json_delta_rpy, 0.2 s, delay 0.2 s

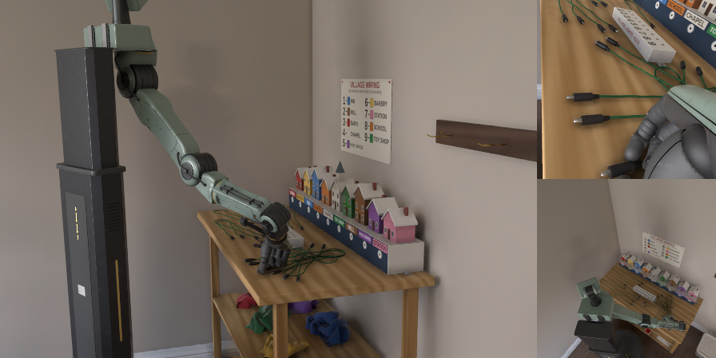R 203 -490 -3, -12 28 -95, 93 36 -1, 9, tips 23 35 128, 24 74 130, 8 52 89, -13 48 80. Base. Camera -1096 -1793 613, 70 69 -17, 70 -71 -2

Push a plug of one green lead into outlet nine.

{"arm": {"grip": 0.02, "thumb": {"thumb_x": 0.0, "thumb_y": -0.3, "thumb_z": -1.2}, "index": {"index_x": -0.3, "index_y": -0.8, "index_z": -1.0}}}
